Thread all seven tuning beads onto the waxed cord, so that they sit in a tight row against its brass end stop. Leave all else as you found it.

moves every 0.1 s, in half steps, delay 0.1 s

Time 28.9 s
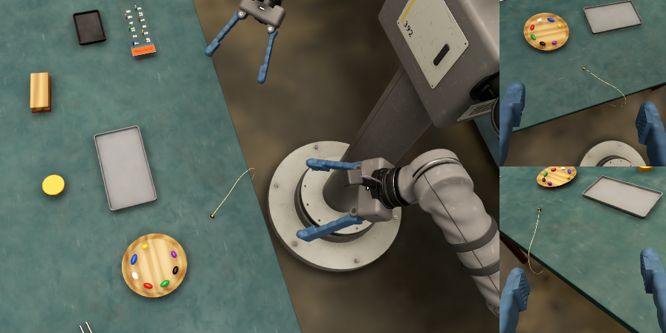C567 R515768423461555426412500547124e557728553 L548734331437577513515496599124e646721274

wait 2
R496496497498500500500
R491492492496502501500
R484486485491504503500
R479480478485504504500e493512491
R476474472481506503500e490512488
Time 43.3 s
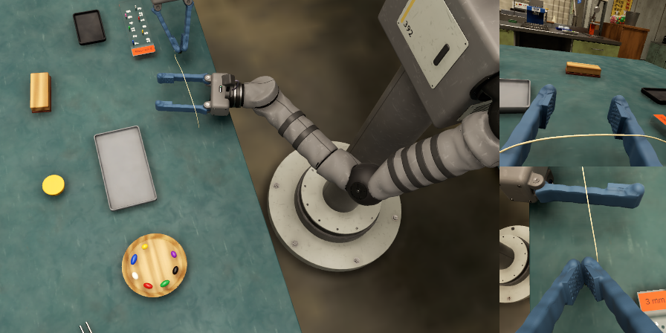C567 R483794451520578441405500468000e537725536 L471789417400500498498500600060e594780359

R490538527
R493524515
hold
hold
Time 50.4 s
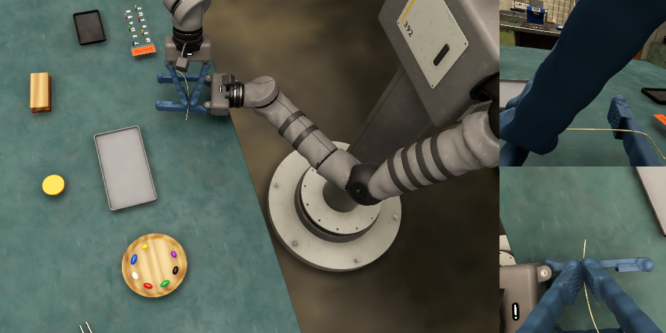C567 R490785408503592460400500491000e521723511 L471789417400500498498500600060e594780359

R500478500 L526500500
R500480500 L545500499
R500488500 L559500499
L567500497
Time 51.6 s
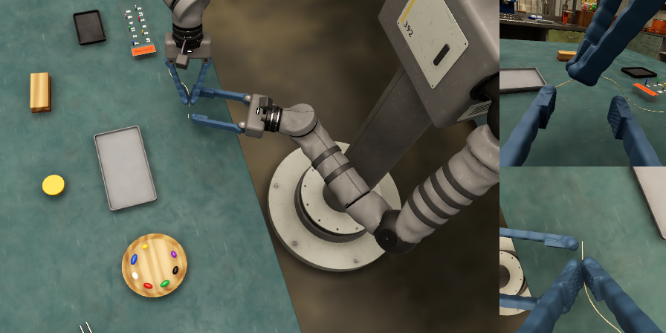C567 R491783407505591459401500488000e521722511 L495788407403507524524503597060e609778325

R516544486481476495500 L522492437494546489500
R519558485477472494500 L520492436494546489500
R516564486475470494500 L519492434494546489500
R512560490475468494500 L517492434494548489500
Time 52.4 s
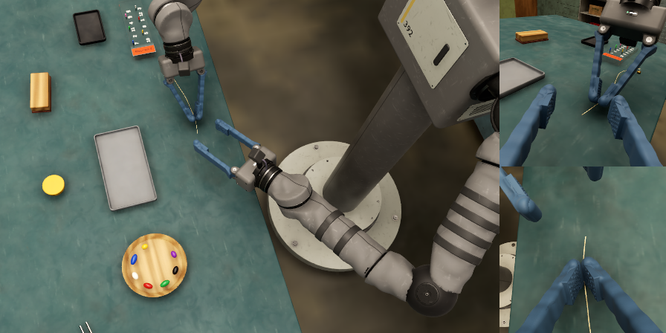C567 R494799404526577442409500459000e524736510 L502786386429521568570503572060e612750293

L517492430494544489500
L517492430495538491500
R500500500 L512490429495528491460
L496488422491518491460
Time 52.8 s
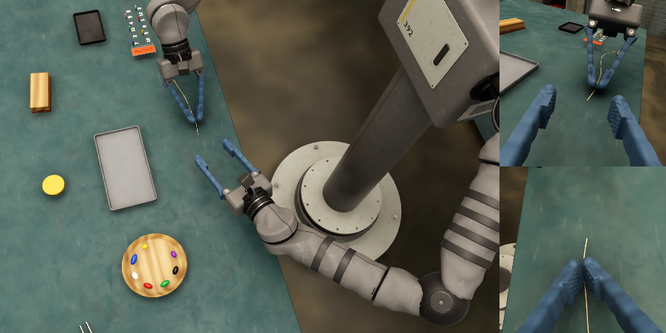C567 R494800404528576441410499457000e525736509 L505784374447527581584500555060e613744289

L477484415484508489460
L462490407474504484500
L457498404467502480467
L455506402461500477500
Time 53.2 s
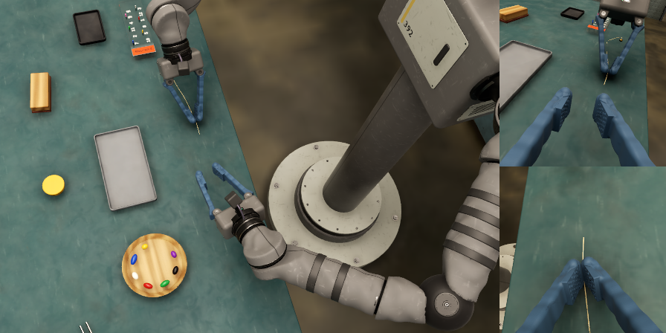C567 R495800404528576441410499457000e525736509 L501783361452537580586500551019e610737286

L455512402459500475500
L457518400459500475500
L457522400459500475500e431426523
L457528402457500475500e428434533
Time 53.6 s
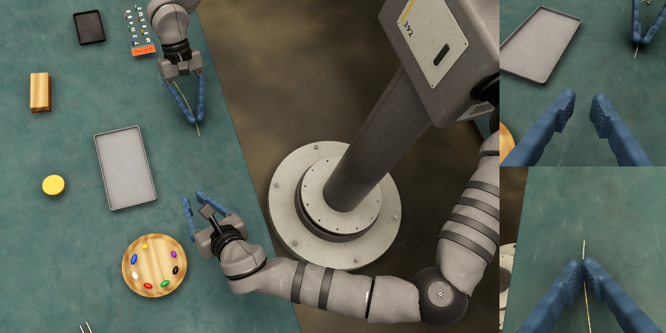C567 R494800404528576441410499457000e525736509 L493786343461562567586499551018e598721288

L459530404457500477500
L462534411457500475500
L467536418459500477500
L474530437465500480500
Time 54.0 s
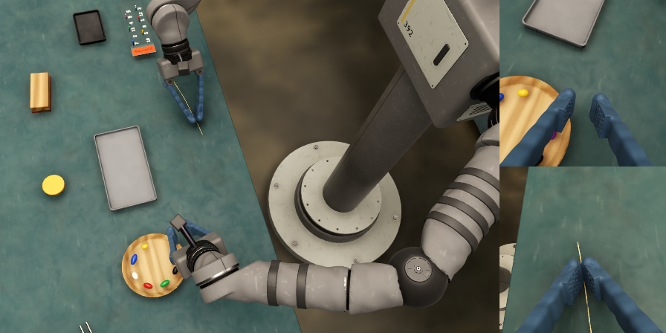C567 R495800404528576441410499457000e525736509 L487791328471581551586499551018e586714295

L483522457474502486500
L490512476483502491500
hold
hold
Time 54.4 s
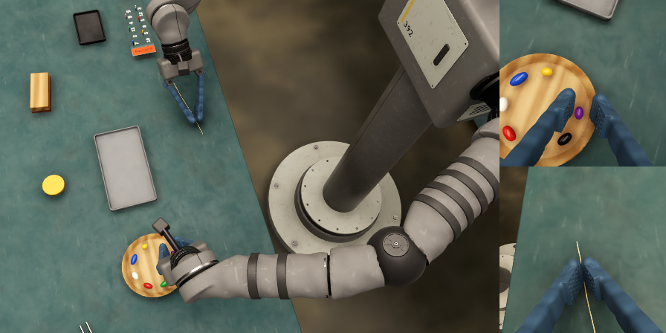C567 R494800404528576441410499457000e525736509 L485794322477588541587500550018e580712301

hold
hold
hold
hold
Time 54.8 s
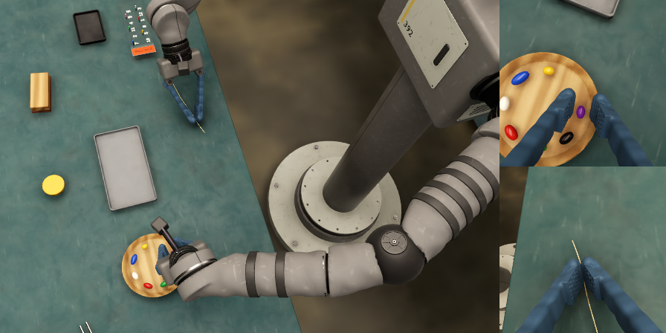C567 R495800404528576441410499457000e525736509 L484794322477588541587500550018e579712301

hold
hold
hold
hold
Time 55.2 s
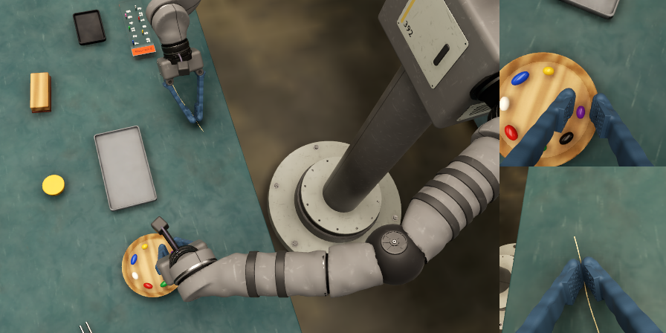C567 R495800404528576441410499457000e525736509 L484794322477588541587500550018e579712301

hold
hold
hold
hold
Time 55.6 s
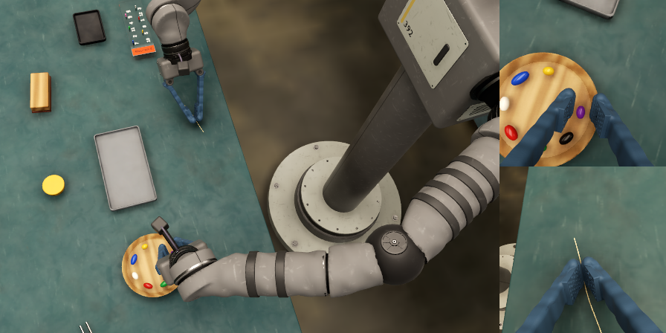C567 R495800404528576441410499457000e525736509 L484794322477588541587500550018e579712301

hold
hold
hold
hold
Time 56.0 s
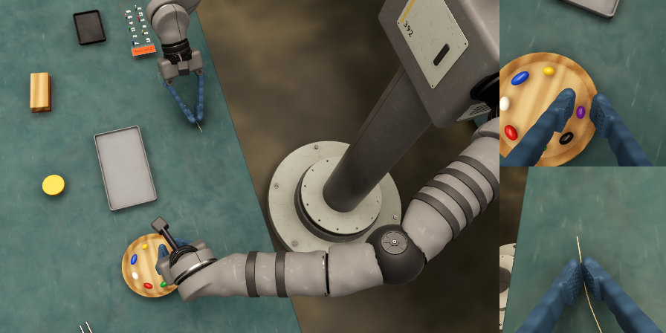C567 R494800404528576441410499457000e525736509 L485794322477588541587500550018e579712301

hold
hold
hold
hold
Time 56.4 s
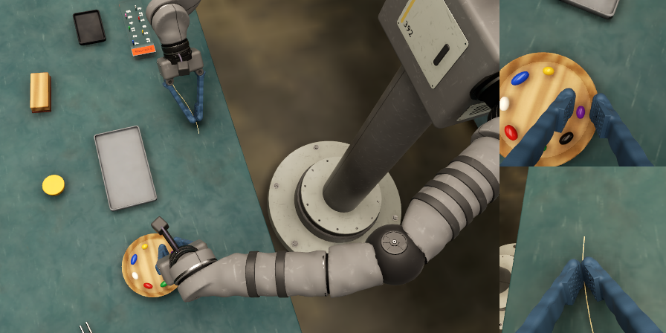C567 R494800404528576441410499457000e525736509 L485794322477588541587500550018e579712301

hold
hold
hold
hold
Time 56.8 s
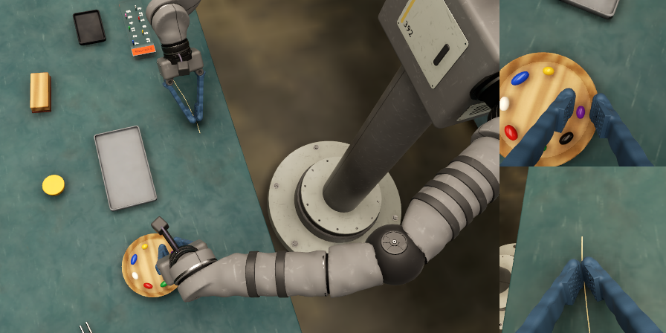C567 R494800404528576441410499457000e525736509 L485794322477588541587500550018e579712301

hold
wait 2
L498508500500498500500
L494514499500494500500
L494520499500492500500
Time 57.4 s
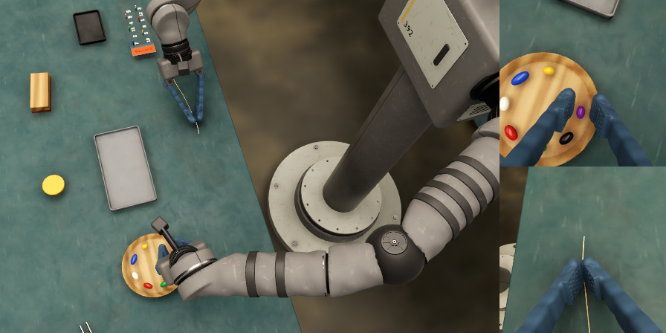C567 R495800404528576441410499457000e525736509 L484794322477588541586500550018e579713301

L494520499500490500500
L498520498500490500500
L498516498500492500500
L498512498
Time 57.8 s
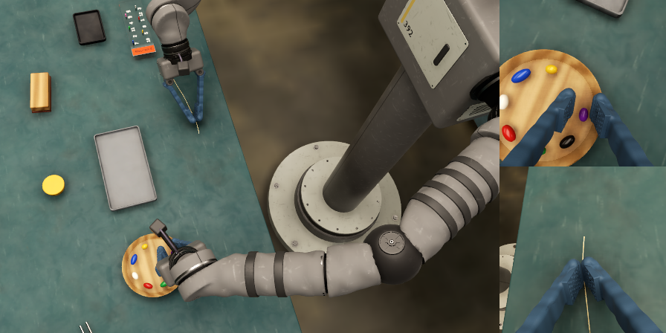C567 R495800404528576441410499457000e525736509 L484798322475588539584500555018e580714301

L496510497
L494510497
L494510497
L496508497
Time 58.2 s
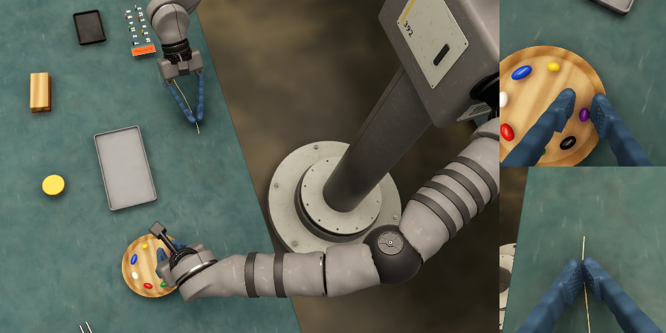C567 R495800404528576441410499457000e525736509 L483799321474588539583500556018e579716302

hold
hold
hold
L500502500500500500491
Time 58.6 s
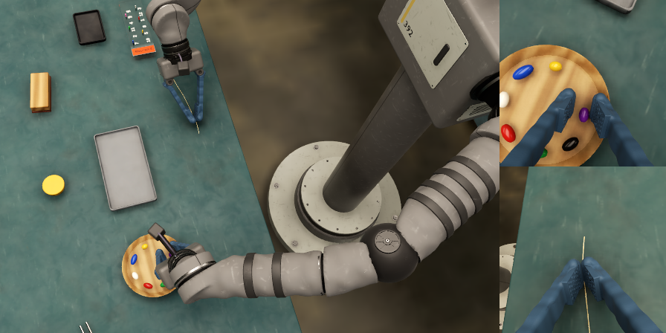C567 R495800404528576441410499457000e525736509 L483800321474588539583500556018e579716303

hold
hold
hold
hold
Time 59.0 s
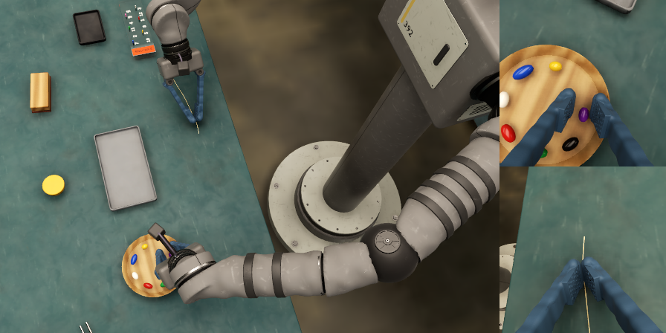C567 R495800404528576441410499457000e525736509 L483800321474588539583500556010e579716303

L500502500500500500497
hold
hold
hold
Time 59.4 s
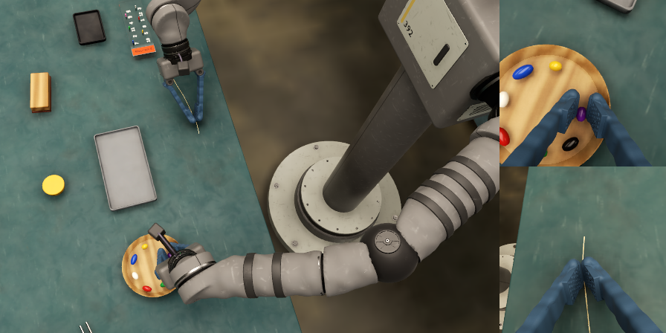C567 R495800404528576441410499457000e525736509 L483800321474588539583500556009e579716303

hold
hold
hold
hold
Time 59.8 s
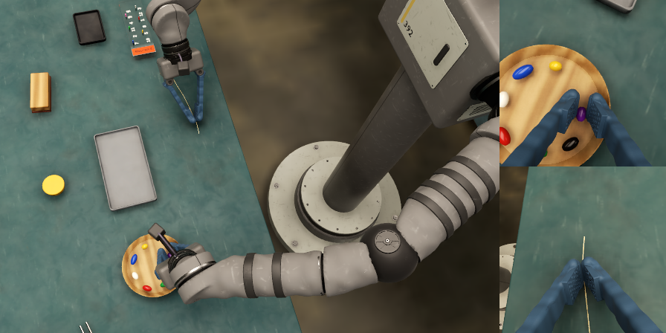C567 R495800404528576441410499457000e525736509 L483800321474588539583500556009e579716303

hold
L501486506
L503468517
L507448544502502502500
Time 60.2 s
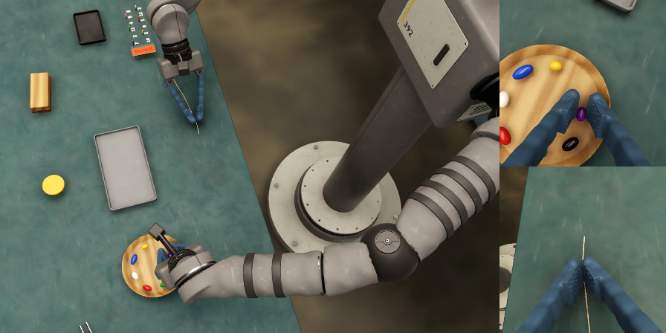C567 R494800404528576441410499457000e525736509 L483799321474588539583500556009e579715302

L515440571502506502500
L522446599504510501500
L526456618506516501500
L530468628508518501500
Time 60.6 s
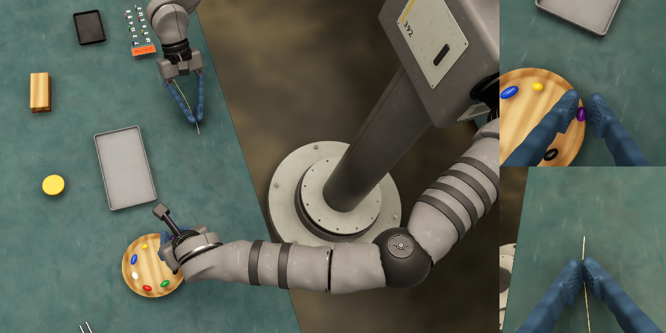C567 R495800404528576441410499457000e525736509 L485790333475588541585500553009e581708299

L529478632508518503500e493482505
L529488632508518503500
L529494634508518503500
L529504634508520503500
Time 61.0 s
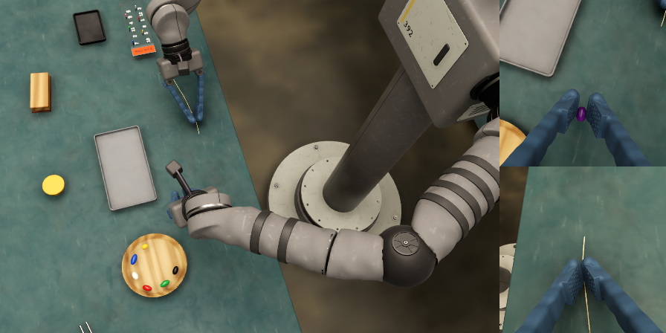C567 R495800404528576441410500457000e525736509 L490787355477586546590500544009e580706300

L529510634508520503500
L527520632508520503500
L526530628508518501500
L522542613506514501500
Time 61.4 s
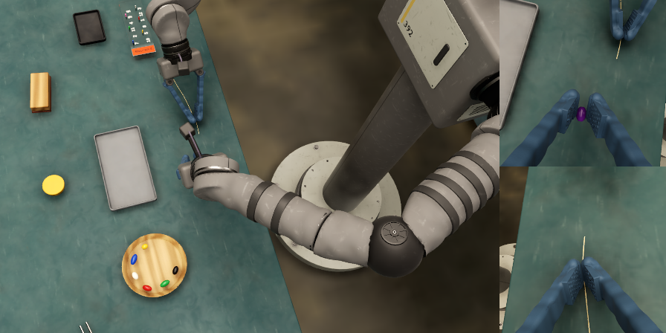C567 R495800404528576441410500457000e525736509 L495789378481583552594500534009e575709306

L517550594504510501500
L510546562504506503500
L504540537
L501530516
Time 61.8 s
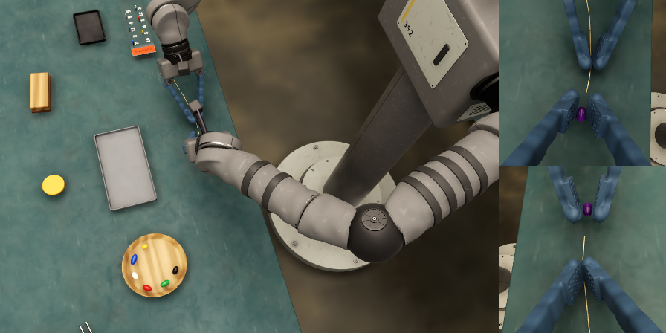C567 R494800404528576441410500457000e525736509 L497796392484582555596500528009e571714311

L501524508
L500518502
L500512500500500500510
hold
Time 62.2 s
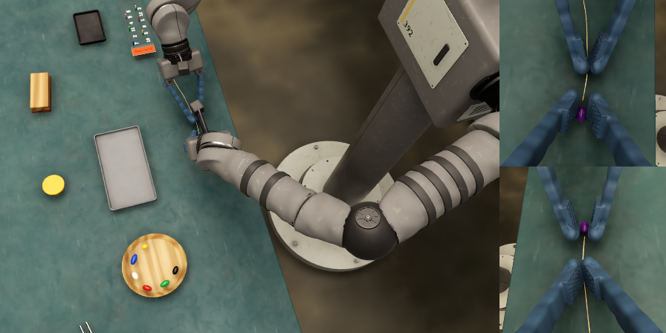C567 R495800404528576441410499457000e525736509 L497800394484582555596500528009e571717312

L500504500
L500502500
hold
hold
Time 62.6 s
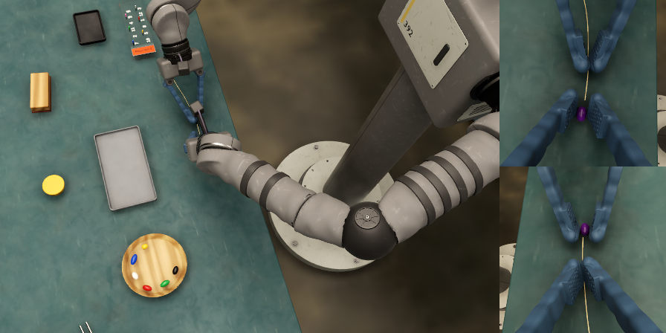C567 R495800404528576441410499457000e525736509 L498800394484582555596500528019e571717312

hold
hold
L498500500
L494488497
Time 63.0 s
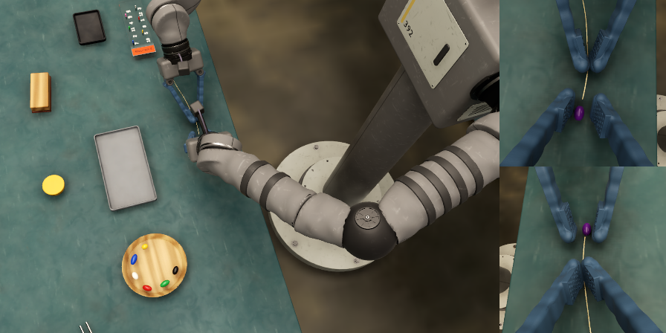C567 R495800404528576441410499457000e525736509 L497800394484582555596500528019e571717312

L487474490
L468462473498500498500
L449458453499498494500
L431466438500496488500
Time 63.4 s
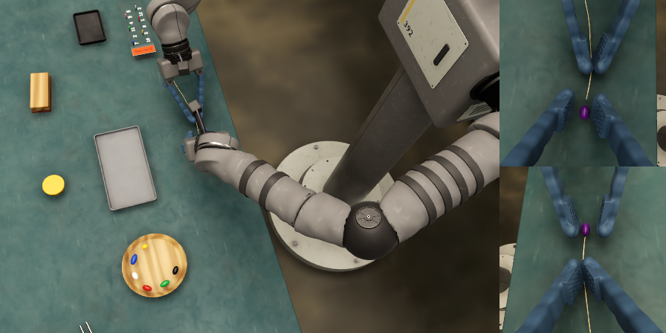C567 R495800404528576441410499457000e525736509 L494797391484582555596499528019e570715313

L424478431500496486500
L422490429499496484500
L424496431499496484500
L436498443498496486500
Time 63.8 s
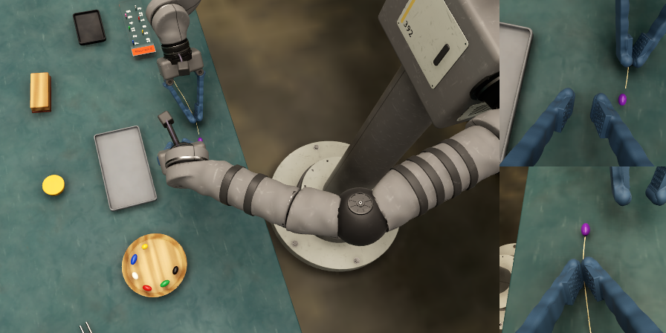C567 R495800404528576441410499457000e525736509 L484793381490583555595492530019e566715320

L452502458
L474502475499496496500
hold
L495500495
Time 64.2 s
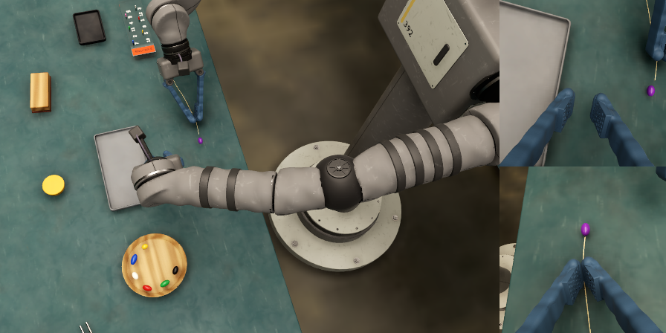C567 R495800404528576441410499457000e525736509 L475793373494584555594486531019e560718335

hold
hold
hold
R500502498510500504500
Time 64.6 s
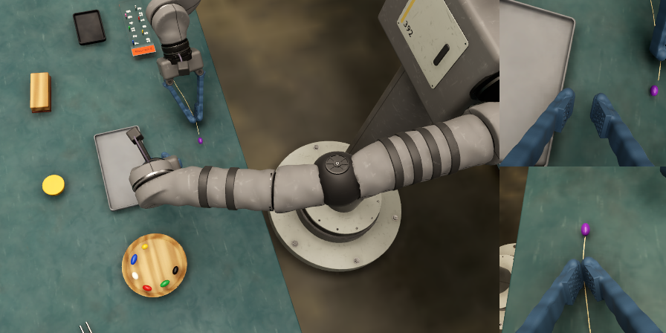C567 R495800404528576441410499457000e525736509 L474793373494584554594486532019e559718336

R500502498517500507500
R503502494521498509500
R503502496521500509500
R502502498515500507500
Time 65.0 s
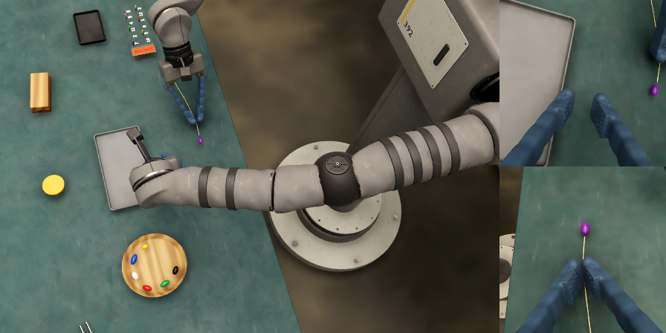C567 R495800404524583449410500457000e522733507 L474793373494584554594486532019e559718336

hold
hold
hold
hold
hold
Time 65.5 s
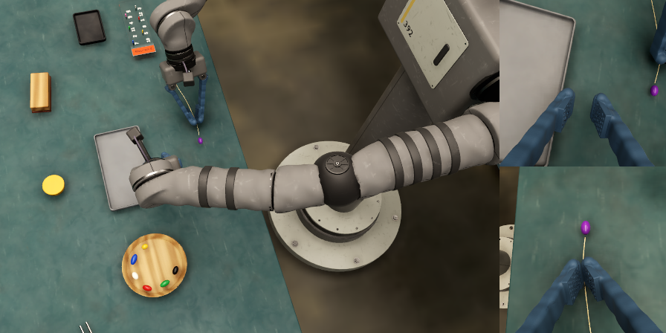C567 R495800404523585452410500457000e522732506 L474793373494584554594486532019e559718336

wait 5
R500500498
R501500496
R501500492
R502500490
R502500490
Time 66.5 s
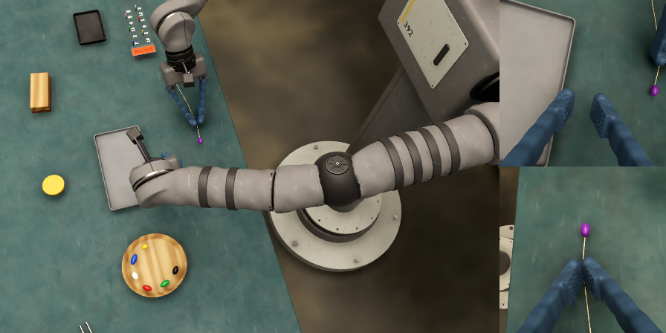C567 R495800402523585452410500457000e521732505 L474793373494584554594486532019e559718336

R501500492
R501500494
hold
hold
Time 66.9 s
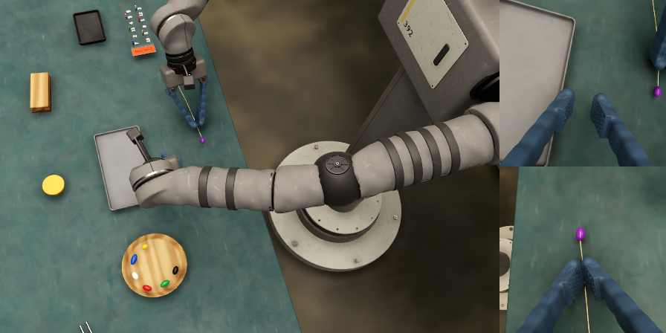C567 R495800401523585452410500457000e521733504 L474793373494584554594486532019e559718336

hold
hold
hold
hold
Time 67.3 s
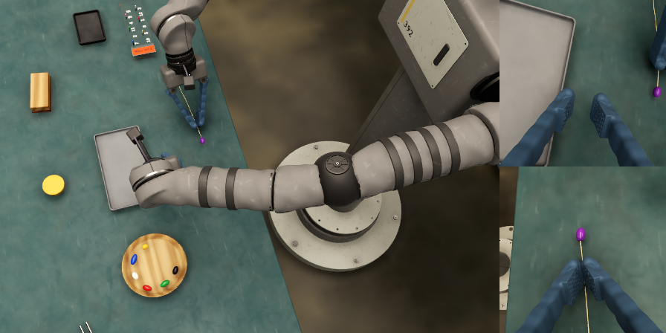C567 R495800401523585452410500457000e521733504 L474793373494584554594486532019e559718336

hold
hold
hold
hold
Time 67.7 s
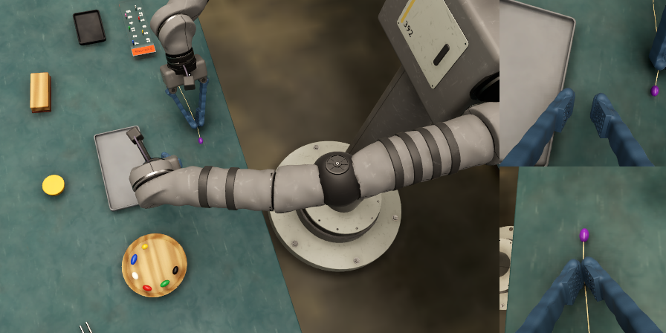C567 R495800401523585452410500457000e521733504 L474793373494584554594486532019e559718336

R499500504
R499500508
R498500512
R496500513
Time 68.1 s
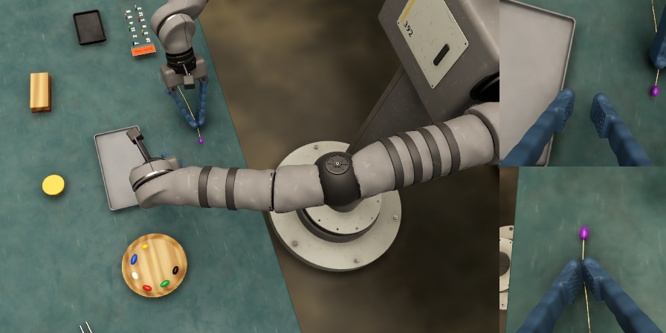C567 R495800402523585452410500457000e521732505 L474793373494584554594486532019e559718336

hold
hold
hold
hold
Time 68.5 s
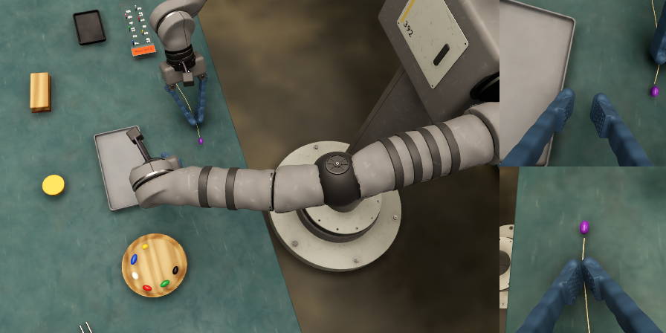C567 R495800403523585452410500457000e522732506 L474793373494584554594486532019e559718336

hold
hold
hold
hold
